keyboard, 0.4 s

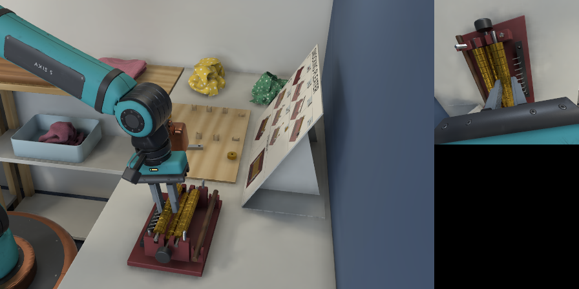R -88 618 765, 17 98 -3, -97 17 18, 20. Camera 688, 1 52 85, 100 -2 0

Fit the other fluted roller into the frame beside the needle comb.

> f5 x20
